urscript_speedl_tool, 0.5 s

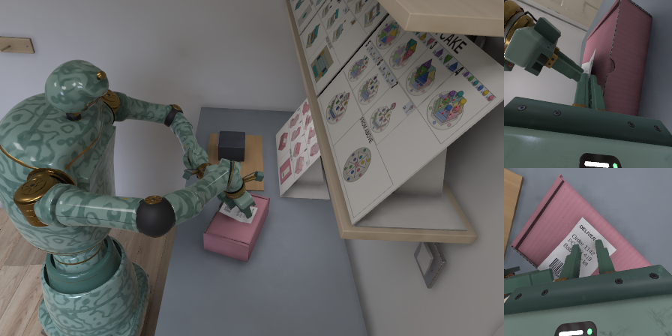R 30 899 892, 28 94 21, 60 0 -80, 26. L -37 896 938, 57 20 -80, -24 97 7, 2. Base. Camera 993, 4 62 78, 100 -6 0

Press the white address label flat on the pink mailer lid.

speedl(in_tool([0.000, -0.001, 0.001, -0.01, 0.00, 0.00]), a=5) # right
rq_move(196) # right
speedl(in_tool([0.010, -0.004, -0.014, 0.00, 0.00, 0.00]), a=5) # left
rq_move(222) # left
set_base([0.000, 0.000, 0.000])
